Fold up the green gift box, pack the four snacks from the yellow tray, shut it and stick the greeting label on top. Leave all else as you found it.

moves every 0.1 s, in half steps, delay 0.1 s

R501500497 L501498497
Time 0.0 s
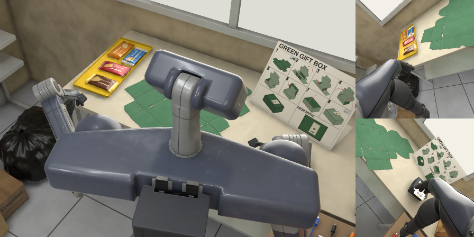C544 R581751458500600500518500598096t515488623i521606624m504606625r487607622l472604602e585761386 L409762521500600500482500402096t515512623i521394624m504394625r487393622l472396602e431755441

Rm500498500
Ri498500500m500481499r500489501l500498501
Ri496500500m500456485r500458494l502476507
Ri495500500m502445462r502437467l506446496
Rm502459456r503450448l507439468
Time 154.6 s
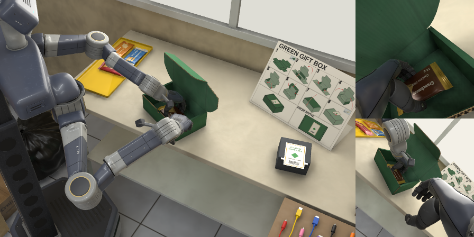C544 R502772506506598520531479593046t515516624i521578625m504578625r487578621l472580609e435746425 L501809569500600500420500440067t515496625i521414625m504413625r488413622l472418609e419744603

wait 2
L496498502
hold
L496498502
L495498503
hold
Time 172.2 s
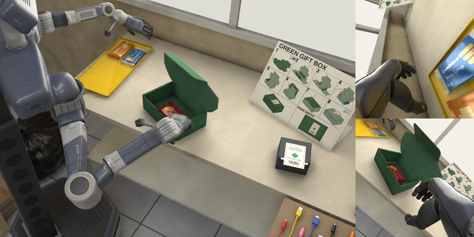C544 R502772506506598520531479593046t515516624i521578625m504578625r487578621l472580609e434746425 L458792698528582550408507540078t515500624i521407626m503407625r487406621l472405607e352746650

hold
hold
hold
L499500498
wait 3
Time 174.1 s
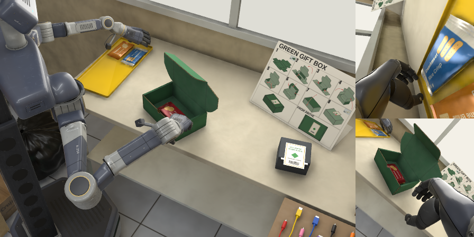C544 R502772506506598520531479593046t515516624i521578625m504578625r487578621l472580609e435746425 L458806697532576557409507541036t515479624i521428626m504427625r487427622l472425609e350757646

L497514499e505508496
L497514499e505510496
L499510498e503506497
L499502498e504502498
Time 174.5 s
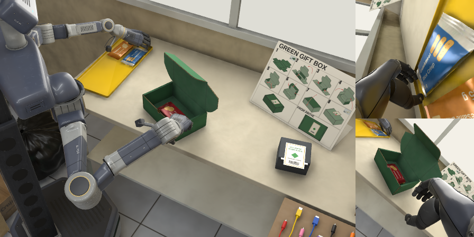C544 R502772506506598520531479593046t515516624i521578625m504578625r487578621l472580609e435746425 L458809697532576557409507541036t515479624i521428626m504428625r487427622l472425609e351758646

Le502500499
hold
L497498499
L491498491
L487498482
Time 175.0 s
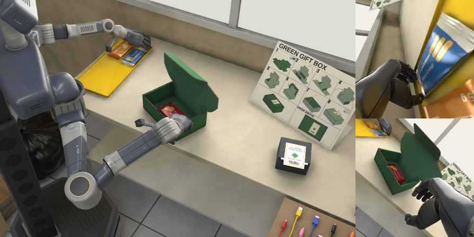C544 R502772506506598520531479593046t515516624i521578625m504578625r487578621l472580609e435746425 L458809697532576557409507541036t515479624i521428626m504428625r487427622l472425609e350758646

L484500474
L480500472
L475498465e465494501
L473498460e461490500
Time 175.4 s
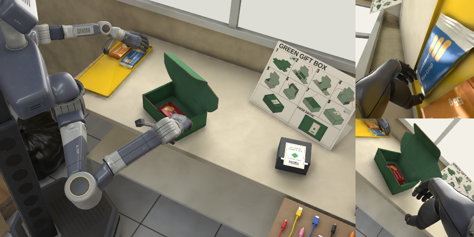C544 R502772506506598520531479593046t515516624i521578625m504578625r487578621l472580609e435746425 L454809691532576557409507541036t515479624i521428626m504428625r487427622l472425609e343758646

L472500458e462492498
L471500456e463494497
L471498456e464498494
L472498458e465502492
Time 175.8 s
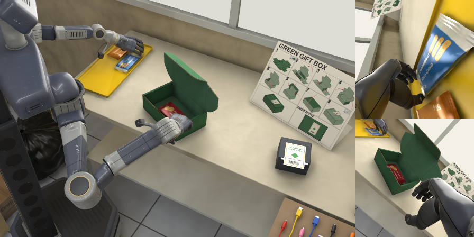C544 R502772506506598520531479593046t515516624i521578625m504578625r487578621l472580609e435746425 L448809682532576557409507541036t515479624i521428626m504428625r487427622l472425609e334757645

L472500458
L473500460
L472500462
L471500465
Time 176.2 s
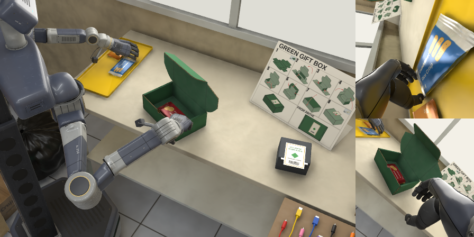C544 R502772506506598520531479593046t515516624i521578625m504578625r487578621l472580609e435746425 L443809673532576557409508541036t515479624i521428626m504428625r487427622l472425609e327760641

L472500467
L472498469i500500499
L470500468
L471500471
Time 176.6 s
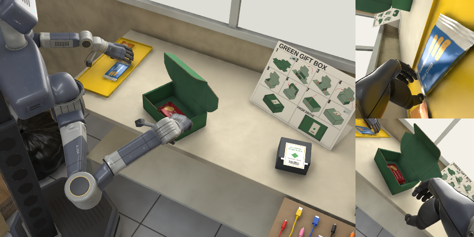C544 R502772506506598520531479593046t515516624i521578625m504578625r487578621l472580609e435746425 L437809665532576557409508541036t515479624i521428625m504428625r487427622l472425609e320763636

L483498482
hold
L500500500500500500500
L500500500
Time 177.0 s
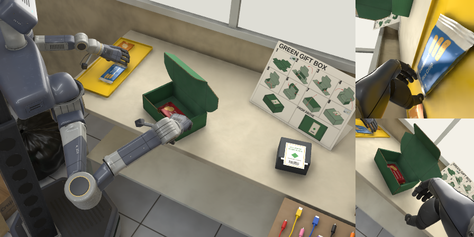C544 R502772506506598520531479593046t515516624i521578625m504578625r487578621l472580609e435746425 L434809662532576557409508541036t515479625i521428625m504428625r487427622l472425609e318764634

hold
L497494499t500504500i500495501m500496500r500496500l500496500
L497474499498500501500t500513500i500487501m500487500r500487500l500488500
L497454499493502503500t500520500i500480500m500480500r500480500l500481498
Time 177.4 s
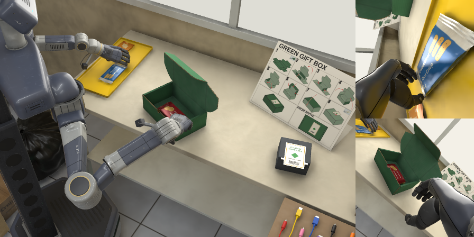C544 R502772506506598520531479593046t515516624i521578625m504578625r487578621l472580609e435746425 L434808662532576557409507541041t515481625i521425626m504425626r487425622l472422609e318763635

L494456487483504510500t500520500i500481500m500480500r500481500l500483496
L488470475474504516500r500488500
L485478467472504520500
L482478466470504520500
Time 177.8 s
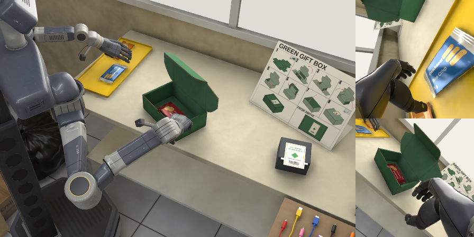C544 R502772506506598520531479593046t515516624i521578625m504578625r487578621l472580609e435746425 L432800658526586545410506542084t515503625i521404626m504403626r487403622l473406607e320753641

L483478468469504519500e516462521
L485480467469504519500
L486482469470504520500
L485482467470504520500
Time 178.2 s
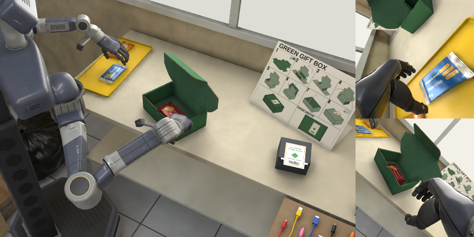C544 R502772506506598520531479593046t515516624i521578625m504578625r487578621l472580609e435746425 L428796650514596523410502544085t515503625i521403626m504403626r487403622l473406607e323746645

L485482467469502519500
L485482472471502518500
L490488483482502513500
hold
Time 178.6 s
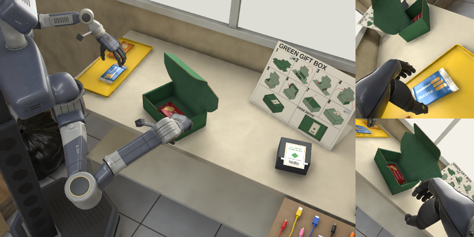C544 R502772506506598520531479593046t515516624i521578625m504578625r487578621l472580609e435746425 L425793643501600501411500546085t515503625i521403626m504403626r487403622l473406607e327744647

hold
hold
L497526499t500499500r500501500l499498499e497508497
L497552499t500494501i500502500m500501500e499522494
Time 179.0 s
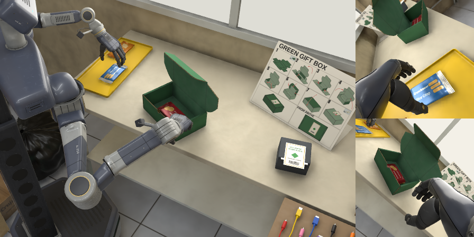C544 R502772506506598520531479593046t515516624i521578625m504578625r487578621l472580609e435746425 L425793642500600500411500546085t515503625i521403626m504403626r487403622l473406607e327745647

L497560499499498498500t500499500i500499500m500500499e500530491
L498556501t500494501i500502501m500502500
L498546501t500501500i500500499m500500499
L497536499t500495500i500504500m500502500
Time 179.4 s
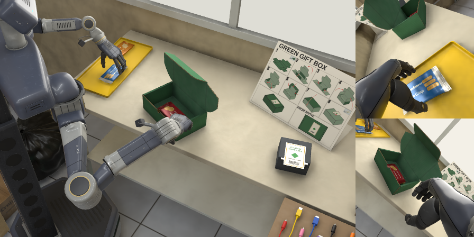C544 R502772506506598520531479593046t515516624i521578625m504578625r487578621l472580609e435746425 L425806642500600499411500545080t515499625i521404626m504404625r487404622l473407608e327751645

L499520498t500490500i500505500m500503500
Lt500503499i500499500m500500501
Lt500505499
Lt500507499m500499500
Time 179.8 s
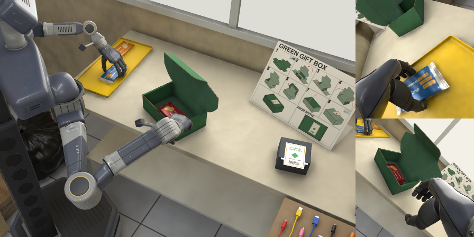C544 R502772506506598520531479593046t515516624i521578625m504578625r487578621l472580609e435746425 L425809642500600500411500545076t515497625i521407626m504406625r487404622l473407608e327752645

Lt500498500i500503500m500504500r500503500l500505501
L497502499501500502500t500495500m500505500r500504500l500506501
Lm500505500r500504500l500505501
Lt500495500i500503500m500505501r500504500l499500499
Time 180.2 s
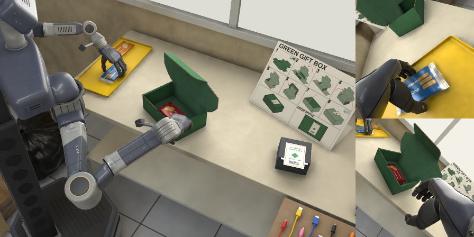C544 R502772506506598520531479593046t515516624i521578625m504578625r487578621l472580609e435746425 L425809642500600500411500545075t515498624i521408626m504407625r487407622l474415610e327752645

Lt500495500i500503500m500505501r500504500l499498499
Lm500505500r500504500l499497498
Lt500501500i500499500r500504500l499497498
Lt500501500m500505500r500499500l499497498
Lt500495500i500501500m500500501r500499500l499495498
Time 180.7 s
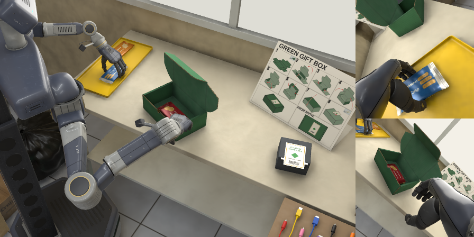C544 R502772506506598520531479593046t515516624i521578625m504578625r487578621l472580609e435746425 L425809642500600500411500545071t515496624i521410626m504411625r487411622l474418611e327752645

Lt500488500i500504500m500501500r500500499
Lt500483499i500507500m500503500r500501500
Lr500502500
Lt500484499i500508500m500506500r500503500l499497499
L500492500r500503500
L500480500
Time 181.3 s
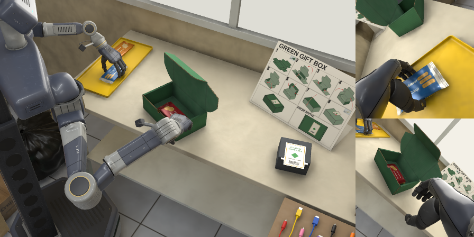C544 R502772506506598520531479593046t515516624i521578625m504578625r487578621l472580609e435746425 L425809642500600500411500545067t515493624i521410625m504410625r487410621l473417611e327752645

L499454498e500474509
L497438499e496466511
L497456499e499476507
hold
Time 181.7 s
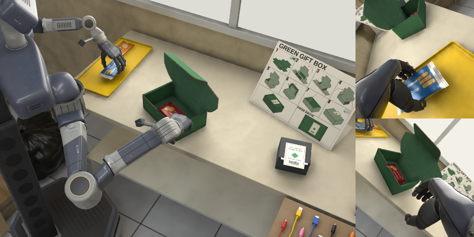C544 R502772506506598520531479593046t515516624i521578625m504578625r487578621l472580609e435746425 L425800642500600500411500545067t515493624i521410625m504410625r487410621l473417611e327747646

hold
hold
hold
L501454497500498500500
